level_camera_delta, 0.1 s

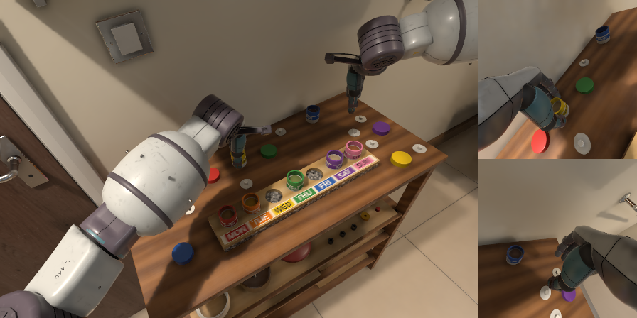R 282 516 694, 0 100 -1, 30 1 95, 56, tips 21 19 154, 30 96 155, 6 96 155. L -66 572 555, -1 100 0, 2 0 -100, 42, tips 21 -27 153, 30 -89 155, 6 -90 155. Camera 609, -8 73 68, 99 11 0

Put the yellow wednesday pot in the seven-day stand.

R453503515501517500501t500500500i500500500m500500500 L500502500500500500488t500496500i500504500m500509500
